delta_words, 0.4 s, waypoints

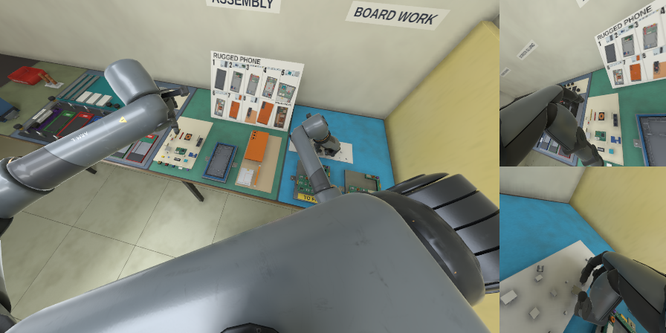R 343 653 432, 0 100 -1, 100 0 -1, 6, tips 17 30 107, 25 62 109, 6 43 75, -13 40 67. L -253 409 409, 0 100 0, 34 0 -94, 96, tips 17 13 122, 29 -106 123, 6 -107 125, -18 -107 121. Base. Camera 676, 0 88 48, 100 0 0

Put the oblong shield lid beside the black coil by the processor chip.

R right 1 down 16 near 1 tipaway 0 open 1t500500500i500500500m500500500r500500500 L right 0 B500500500
